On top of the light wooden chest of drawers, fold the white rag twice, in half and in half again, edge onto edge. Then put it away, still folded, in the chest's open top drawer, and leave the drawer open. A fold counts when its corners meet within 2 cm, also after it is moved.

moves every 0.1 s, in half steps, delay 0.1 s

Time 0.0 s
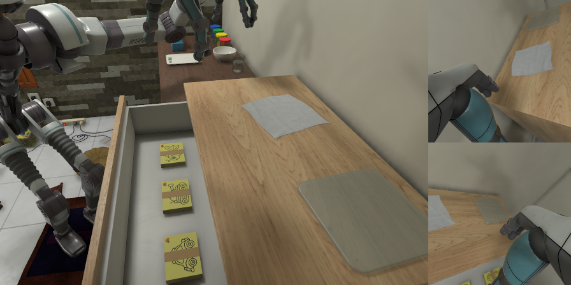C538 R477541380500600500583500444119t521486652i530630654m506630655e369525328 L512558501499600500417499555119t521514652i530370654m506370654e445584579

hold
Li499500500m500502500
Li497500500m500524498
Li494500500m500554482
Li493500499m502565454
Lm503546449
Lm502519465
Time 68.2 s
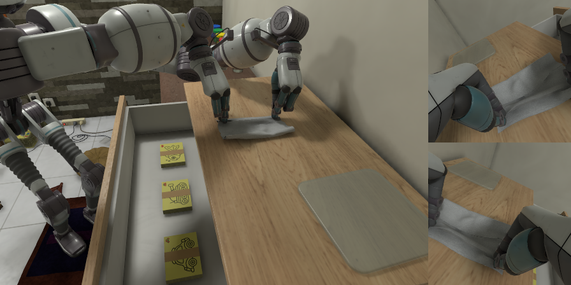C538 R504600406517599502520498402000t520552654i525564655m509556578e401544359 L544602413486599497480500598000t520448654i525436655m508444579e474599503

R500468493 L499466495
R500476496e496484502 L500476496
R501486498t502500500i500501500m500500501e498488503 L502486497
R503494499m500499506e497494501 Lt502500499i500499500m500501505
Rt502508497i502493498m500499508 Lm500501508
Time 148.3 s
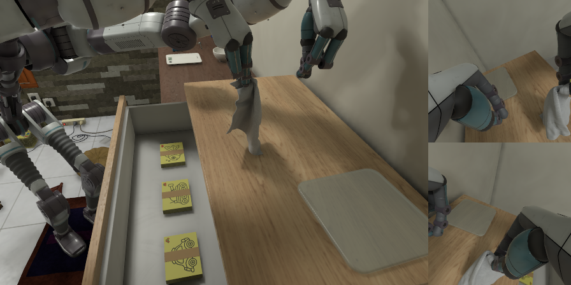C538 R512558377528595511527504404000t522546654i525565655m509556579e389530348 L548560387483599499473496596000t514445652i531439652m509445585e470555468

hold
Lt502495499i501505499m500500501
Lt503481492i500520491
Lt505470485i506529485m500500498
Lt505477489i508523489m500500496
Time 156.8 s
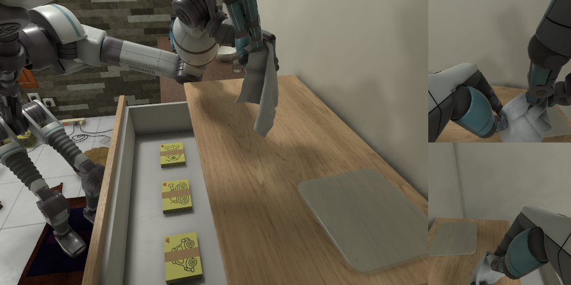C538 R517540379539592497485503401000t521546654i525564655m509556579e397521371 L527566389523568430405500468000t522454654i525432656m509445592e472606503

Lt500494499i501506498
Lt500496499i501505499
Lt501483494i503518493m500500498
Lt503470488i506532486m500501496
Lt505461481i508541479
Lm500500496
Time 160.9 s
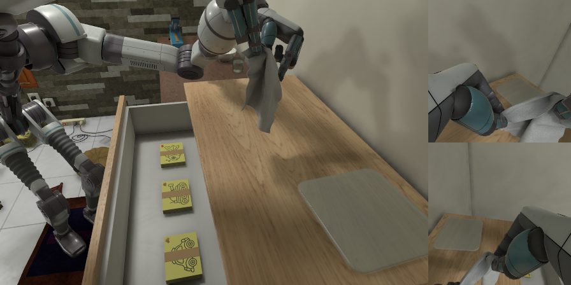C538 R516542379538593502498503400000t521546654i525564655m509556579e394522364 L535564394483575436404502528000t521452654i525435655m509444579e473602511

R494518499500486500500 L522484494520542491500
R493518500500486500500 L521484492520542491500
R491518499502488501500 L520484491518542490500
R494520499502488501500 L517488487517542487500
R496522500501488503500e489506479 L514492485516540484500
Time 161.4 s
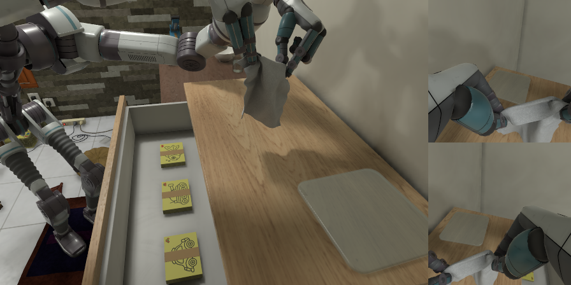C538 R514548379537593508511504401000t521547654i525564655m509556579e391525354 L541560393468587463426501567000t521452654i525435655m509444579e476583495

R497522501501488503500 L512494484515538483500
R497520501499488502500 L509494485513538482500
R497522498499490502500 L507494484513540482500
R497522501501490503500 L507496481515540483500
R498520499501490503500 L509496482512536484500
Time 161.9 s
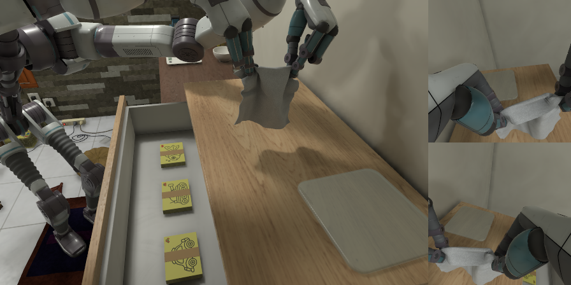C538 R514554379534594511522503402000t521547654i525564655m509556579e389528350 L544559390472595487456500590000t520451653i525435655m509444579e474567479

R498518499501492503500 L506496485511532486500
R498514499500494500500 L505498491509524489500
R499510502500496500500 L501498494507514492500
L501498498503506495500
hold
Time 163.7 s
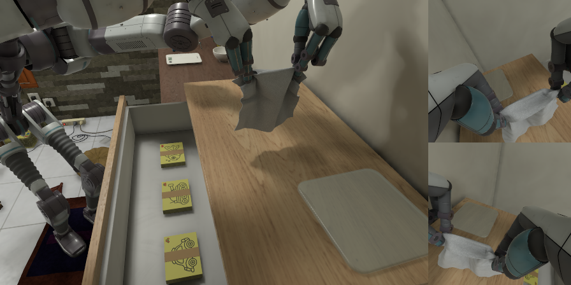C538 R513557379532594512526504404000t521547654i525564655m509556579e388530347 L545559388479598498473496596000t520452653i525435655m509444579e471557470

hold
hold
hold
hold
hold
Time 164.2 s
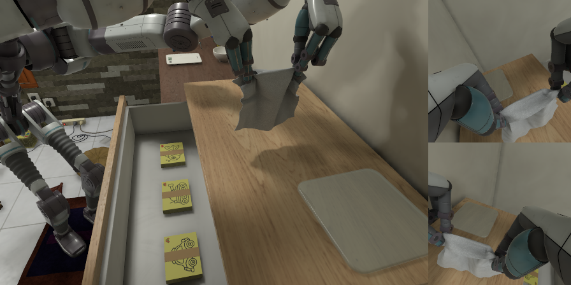C538 R513557379532594512526504404000t521547654i525564655m509556579e388530347 L545559388479598498473496596000t520452653i525435655m509444579e471557470

hold
hold
hold
hold
hold
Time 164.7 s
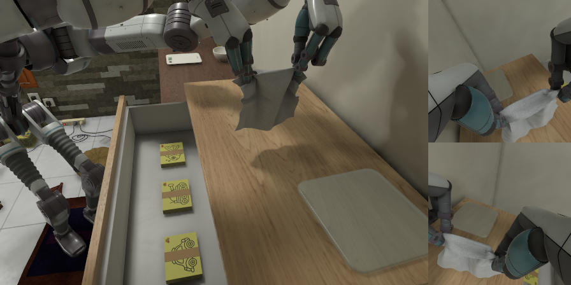C538 R513557379532594512526504404000t521547654i525564655m509556579e388530347 L545559388479598498473496596000t520452653i525435655m509444579e471557470

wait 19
R500502496499500502500 L501504498
R501506494 L503508495
R503514488500500504500 L507514488501500498500
R503520483499498506500 L509518485
R503524488498498508500e504500505 L507522488500502496500
R500526496498500508500 L507526497
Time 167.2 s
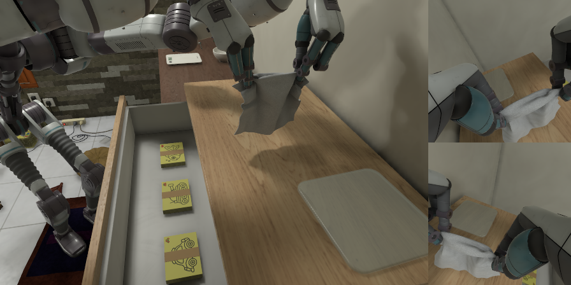C538 R514561376528595512527504404000t521547654i525564655m509556579e389531348 L546562385480598498473496596000t520452653i525435655m509444579e471558468

R498526511499500506500 L505530512502500497500
R496532523500500507500 L500532523
R493534531 L497534533502500501500
R491534539502500504500 L494536541503500502500e514542550
R489534542502500504500 L492534544
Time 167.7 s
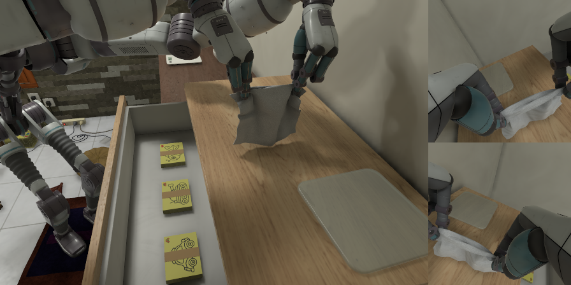C538 R512568380523597511527505404000t521547654i525564655m509556579e391533349 L547570389482598500474495596000t520452653i525435655m509444579e473567474

R487534546502500504500 L490532548503500502500
R486534547503500502500 L489536549
R487536548503500502500 L489536549503500502500
R489536547503500502500e508510507 L489536549503500502500
R489534547506500501500e508508507 L487534548505500503500
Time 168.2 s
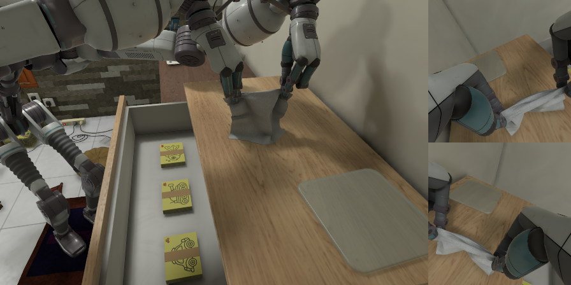C538 R509579394521597514526508404000t521547654i525564655m509556579e394538351 L543580403482598503474492596000t520452653i525435655m509444579e476581492

R487530546506500501500 L487532548505500503500
R487530546 L489530547505500503500
R488528544505500503500 L490528545505500503500
R489528547508498502500 L491526546505500503500
R488524544508500502500 L491524546507500504500
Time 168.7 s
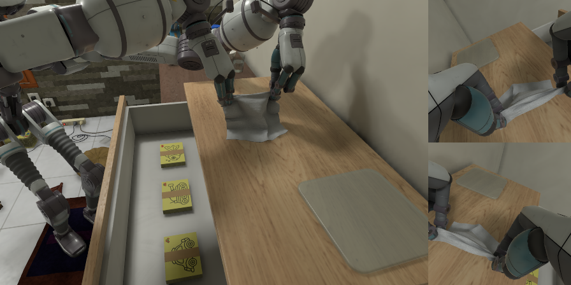C538 R505587407520596518526513404000t521547654i525564655m509556579e397542353 L540588416481598507474488596000t520452653i525435655m509444579e475589504

R489522542506500501500 L490522545508500502500
R488520539506500501500 L490520541506500501500
R490520536506500501500e508506510 L492518537505500503500
R495514525 L495514527
R495508516502500501500 L497508517503500502500
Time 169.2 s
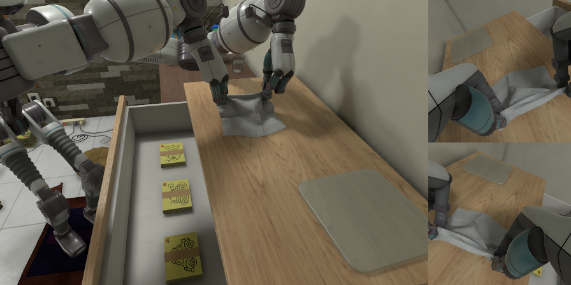C538 R502593417519595523526518405000t521547654i525564655m509556579e399544355 L537594427479597513474482595000t520452653i525435655m509444579e474593512

R496504507 L499504506
R499500502502498501500
L500500500
hold
hold
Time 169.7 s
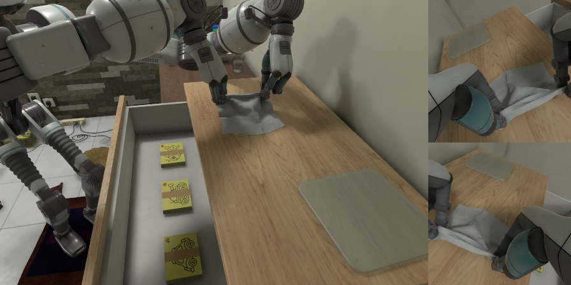C538 R502593419518595524526519405000t521547654i525564655m509556579e400545356 L536595428478597514474481595000t520452653i525435655m509444579e474593513

L502500501
hold
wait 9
R499504497498500499500 L501502498497500498500
R499508497494500499500 L501506498494500499500
R500512496489500498500 L502514497489500498500
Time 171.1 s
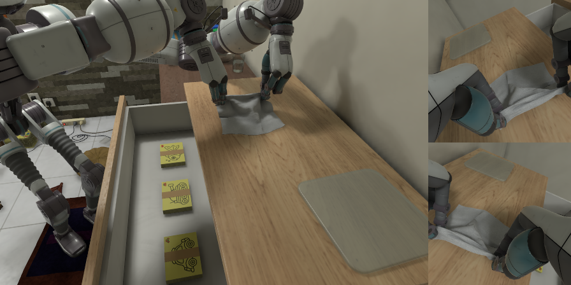C538 R502594418519596523526517405000t521547654i525564655m509556579e400545356 L536595428479597511474483595000t520452653i525435655m509444579e474594514

R500516496485500498500 L503520495486500496500
R501520494483500497500 L503522495483500497500
R501520494481500496500 L503520495481500496500e493526528
R500520493483500497500 L504520493481500496500
R499518495483500497500 L503520495484500495500
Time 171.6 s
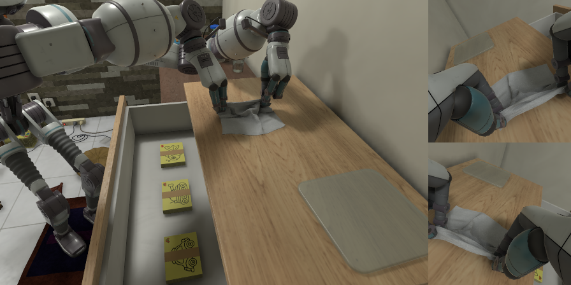C538 R502599416522597508527502404000t521547654i525564655m509556579e401544359 L537601426483598497473498596000t520452653i525435655m509444579e472601520

R500514496488500497500 L500516496488500497500
R499512497492500498500t505539482i508462480 L502512497492500498500t507462482
R499510497496500500500t503530487i505472486m500499503 L503510499496500500500t505471488i505529486m500501503
R498510499t501516495i502488495m500498509 L500508500t503486496i502513495m500502509
R499508502t500501499i499504500m500500509 L501506503t502501499i499497499m500501509
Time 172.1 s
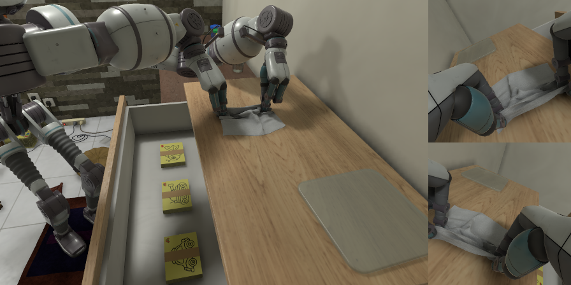C538 R503602415523597501527495404000t521547654i525565655m509555583e402544360 L537604425485598491473505596000t520451653i525434656m509446583e470605522

R497504505t500502500m500500508e501498503 L501504505t502500500i499499500m500500508
R497504505502500501500t500497500i499505500m500500506e499494502 L500506507t503504500i499496499m500500507
R497504505t500498500i500502499 L500504507
R497504505502500501500t500493500i500505499 L500504507t501508501i499494499
R498504508t500495500i500501500 L500504504t500506501i499497500
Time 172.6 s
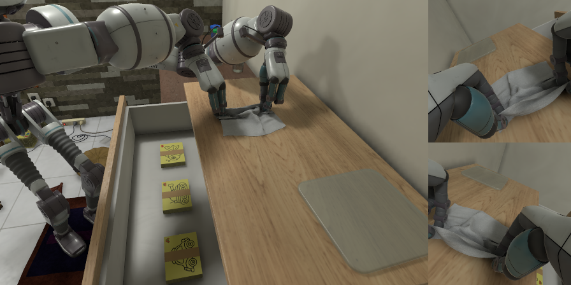C538 R502602416523597502527496404000t522548653i524572654m509555592e402544361 L538604427485598491473505596000t522453653i524428654m509446593e470605524

R498502508502500501500t499491500i499503500 L500504504502500501500t500510501i500496501
R499502506t499491500i499502500 L500504507
R499502506t499488501i499506500 L500504507t499512500i499495500
R499502506503500499500i500503500 L499504506502500501500t498508500i499499499
R499502506t500490501i499505500 L500504504t498510500i499497499
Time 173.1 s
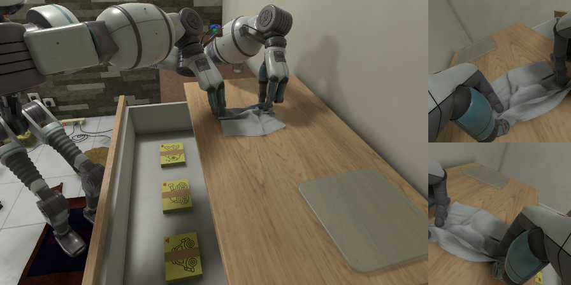C538 R501602418523597504527497404009t521536653i524577655m509555593e402544361 L537604428484598492473504596009t522464653i523423655m509446593e470605524

R497504505 L500504504i500497500
R498504508t500490500i499506500 L501504505t499510500i499493500
R498504508t500492500i500503500 L500504507i499495500
R499504506t499490500i499505500 L500504507502502501500t499510500i499494500
R499504506t499489500i499507500 L500504504t499511500i499492500
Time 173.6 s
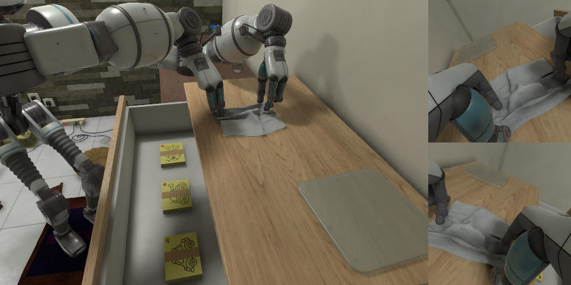C538 R500602419523597504526498404021t522527652i523583655m509555593e402544361 L537604430484598493474503596022t521473652i523416654m509446593e470605525

R499504506t500488500i499509500 L500504504t500512500i499492500
R498504508t500490500 Lt500509501
L500504504
Rt499496501 Lt500501501i500501500
Rt499499501 Lt501490500i501507499m500500498
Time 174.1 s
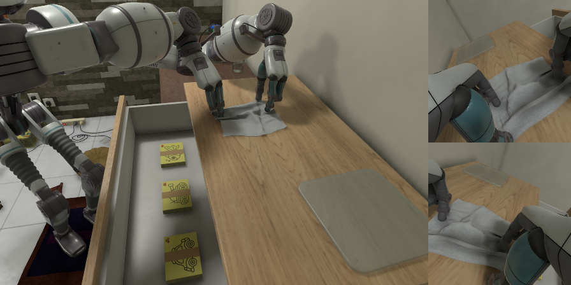C538 R500602420523597504527498404035t522517652i522592655m509555593e402544361 L537604431484598493474502596035t521483653i522408654m509446593e469605526

Rt499500501 Lt501482498i502514498m500501496
Rt499501501 Lt502474496i503520496
Rt499502501 Lt501480496i502516496m500500496
Rt499503500 Lt499507502i498488502m499499502
Rt499504500 Lt499517503i497479504
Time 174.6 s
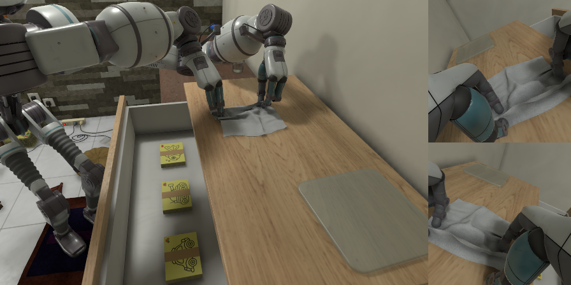C538 R500602421522597505527499404034t522519654i522592655m509555593e402544361 L537604431483598493474502597004t523460650i524426652m509446589e469605526

Rt499504500 Lt499516503m500500503
Rt499505500 L503504499t499512501m500500502
Rt499506500 Lt499508501
Rt499506499 Lt499507501
Rt499506499
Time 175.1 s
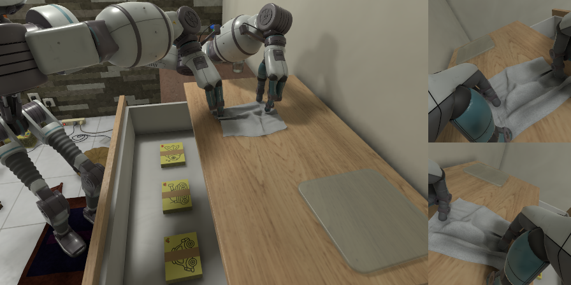C538 R499602421522597505527499404032t522521654i522592655m509555593e402544361 L537603431484598493474503596029t522476653i522408655m508446593e469605526

Rt499505499 Lt499504500
hold
R501502498 L500504500t499503500
R502494497 L501496498t499502500
R503486495t499500500i500502500 L502488497t499505500i499497500
R501478494500500500500t500493500i500506500 L500480496t500506500i500494500
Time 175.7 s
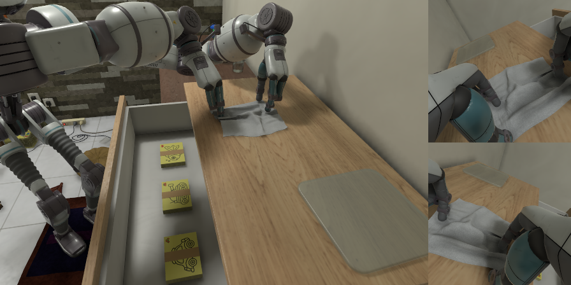C538 R500601420522597504527498404027t521526653i522593655m509555593e402544361 L538603431483598493474502596034t521480653i522407655m508446593e470604525

R501476494t500489500i499509500 L501476494501498498500t500507500i499491500
R503484490500498500500t501490500 L502484492t501507500i500489500
R505496487 L502494489500498500500t501509500i500489500
R508500486500498500500i500501500 L504500489t500510500i500489500
R507500488500498500500e496494495 L504500489500498500500t500510500i500491500
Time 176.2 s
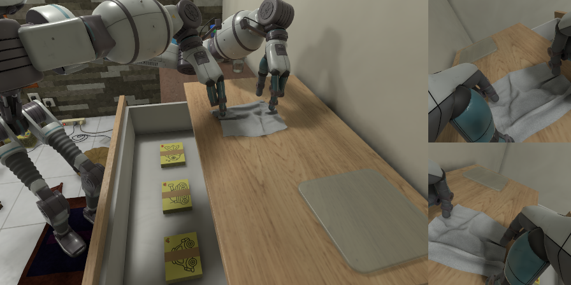C538 R501598418522597505528498404043t522515653i521601655m509555593e401543360 L538599428484598493472502596054t521493653i521391655m508446593e471602522

R505500487500498500500 L503500490t500506500
R504498486500498500500 L501498491500498500500
R505498487500498500500 L501500491
R505500487500498500500 L503500490500498500500
R505500487500498500500 L503500490500498500500
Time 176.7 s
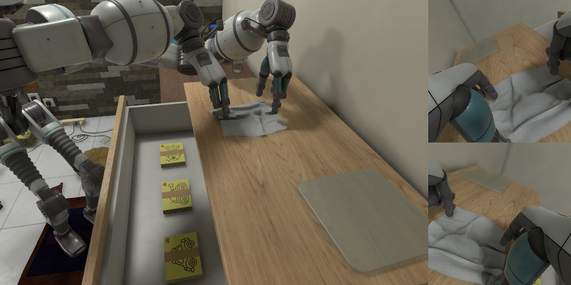C538 R502597414522597505530498405043t522514653i521601655m509555593e400542358 L539599426484598493471502596063t521499653i521386655m508446593e471602520

R504502489500498500500 L502500489500498500500
R504506493 L501506491
R503512495 L501512494500498500500
R502520497 L501520498
R501522498 L502522501
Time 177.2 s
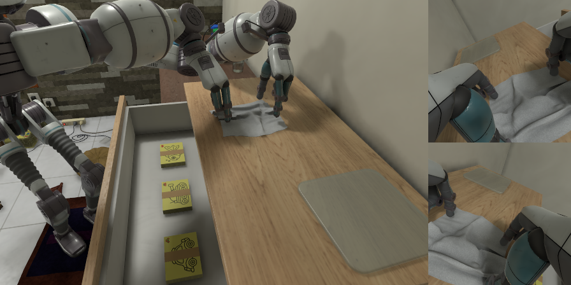C538 R503600412522597505530498405043t522514653i521601655m509555593e400544357 L539601424484598493469502595063t521499653i521386655m508446593e471603520

R500520500 L502518501
R500512500 L500514500
hold
hold
R502504501500498500500t499500500 L501506498500500500500
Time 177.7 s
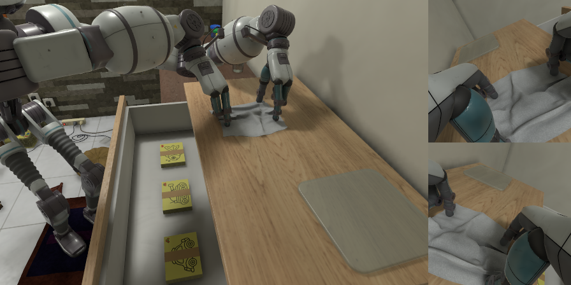C538 R503602412522597506531499405043t522515653i521601655m509555593e400546356 L539604424484598493469501595063t521499653i521386655m508446593e471604520

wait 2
Rt498497501i500502500 Lt500501500i500498500
Lt500502500i500497500
R500504500500502500500t498493500i500505500 L503504499t500503500
Rt498495500i500501500 Lt501504500i500498500
R500504500t498492500i500503500e501492505 L503504499
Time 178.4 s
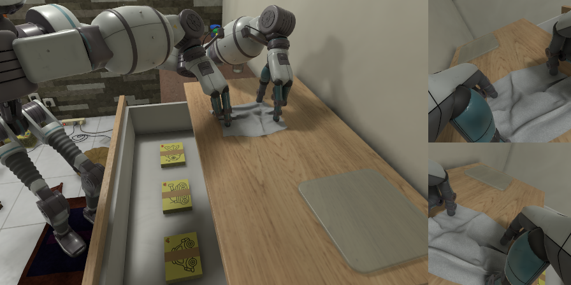C538 R503602412522597507531500405047t522513654i521605655m509555593e400546356 L539604424484598494469501595067t521502653i521382655m508446593e471604520

Lt500504500i500498500
R497504501t499490499i500505500
R497504501498502499500i500503500 L503504499t500503500i500498500
Rt499491499i500506500
Rt499494499i500503500 L503502499t499502499i500498500
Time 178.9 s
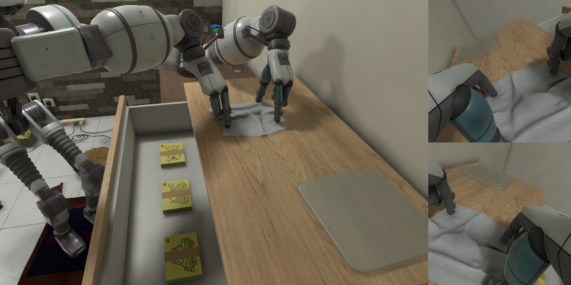C538 R503602412522597506530499405058t521503653i521609655m509555593e400545356 L540604424484598494469501595073t522506653i521380655m508446593e471604519

R500502500499500502500t499492499i500505500 L503502499
R498502499t499495500 Lt498503499i500498500
R498502499500502500500t499494500i500506500 L503502499t498502500
Rt500498500i500503500
Rt500496500i500505500 Lt498501500i500499500
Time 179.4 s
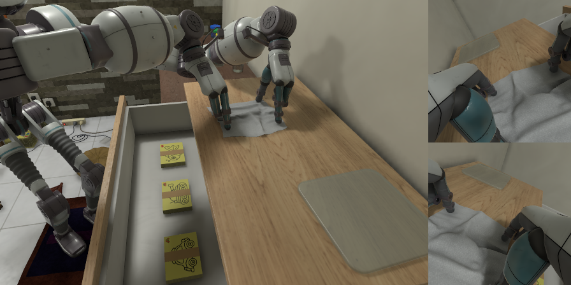C538 R502603412522597506529499404073t521493653i521617655m509555593e400545356 L540604423484598493469501595079t522510653i521376655m508446593e471604519

R500500500 L503502499t498501500i500498500
Rt500496500i501505500
L501502498
R497502501i500504499 L501502498t498501499i500498499
Rt500501500 Lt498499500i500499500
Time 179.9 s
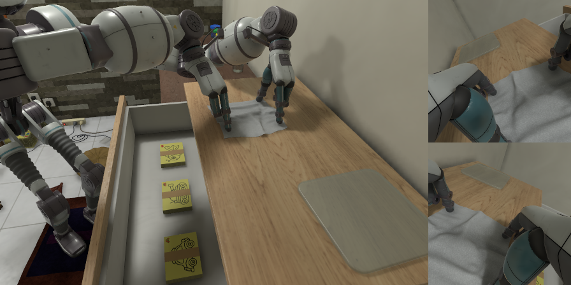C538 R502603412522597506529499404081t521488652i522624655m509555593e400545356 L540604423484598494469501595081t521512652i521375654m508446593e471604518

R500500500500502500500t500499500i500504499 L503500499t499501499i501497499
R500500500
L501502498
Li500497499
R498500499
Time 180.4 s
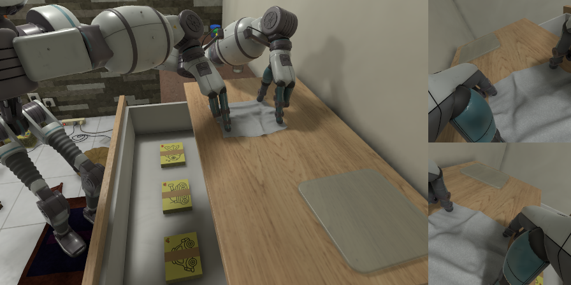C538 R502603412522597506528499404083t521487652i522627654m509555593e400545356 L541604423484598493469501595082t521513651i522376655m508446593e471604518

Lt500499500
hold
Lt501497501
Lt501494501
hold
Lt501496501
hold
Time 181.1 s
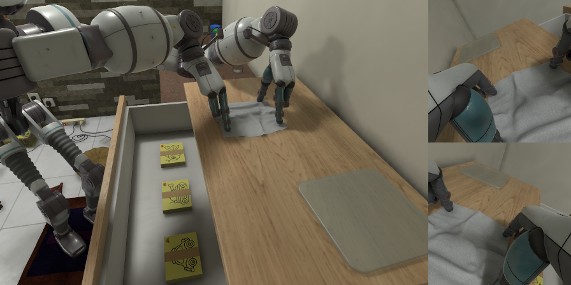C538 R502603412522597506528499404083t521487652i522627654m509555593e400545356 L541604423484598494469501595078t522508652i522375654m508446593e471604518

hold
hold
hold
L501502498500500500500
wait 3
L500500500
hold
hold
Lt501499500
Rt500501500
hold
hold
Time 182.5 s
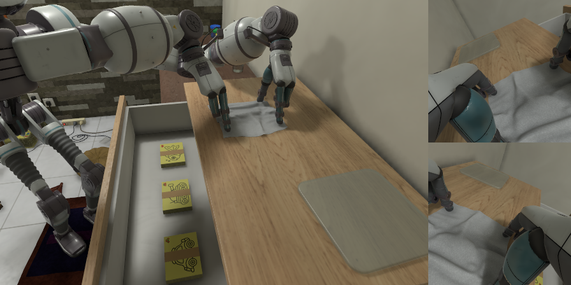C538 R502603412522597506528499404082t521488652i522627654m509555593e400545356 L541604423484598494469501595077t523508652i522375654m508446593e471603518

Lt500499500
hold
hold
hold
hold
hold
Lt499500500
hold
hold
hold
hold
hold
hold
hold
Lt499499500
hold
hold
hold
hold
hold
hold
hold
hold
hold
hold
Lt501500500
hold
hold
hold
hold
hold
Lt499500500
hold
hold
hold
hold
hold
hold
hold
Lt500499500
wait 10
R500494500 L500494500
R502486501t500506501i500498500 L500488500t499492503i499502501
R502482501t500509501i500495501 L501482503t499493502i499505501
R498484503499498502500t500508501i500495501 L500482504t500495500
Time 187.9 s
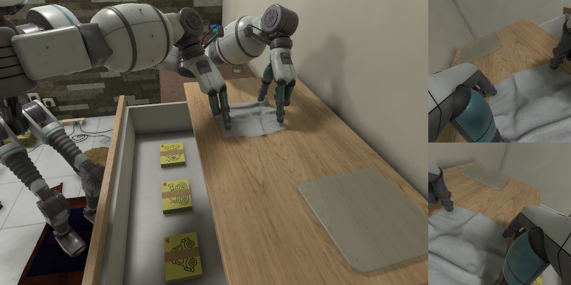C538 R502600412522597506528499404074t522494653i522621655m509555593e400544356 L541602423484598494469501595070t521501654i521377655m508446593e472602517

R499490506t500506500i500498499 L500490504501500498500t500499499i500505500
R500494507498498503500t500504500i500502498 L501498505
R500498507 L500500507499502497500i500503500
R500500507501498503500 L500500507t500492501i500505501m500500499
R499500509500496504500i499498499 L500500507t500501500i500501500m500499500
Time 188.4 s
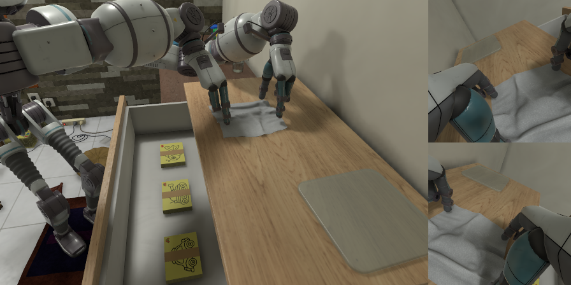C538 R501599414519598505530499404066t522500653i522619655m509555593e400543358 L541601424485599494470502595063t521499654i521384655m508446593e472602518

R500500507t500507501i500493501 L500500507501500498500t500502500
R500502507499498502500t499500500i500497500 L500502507m500500501
R499506506499498502500 L501506505
R498512503 L501512503
R500518500t500499500i500501500 L500518500
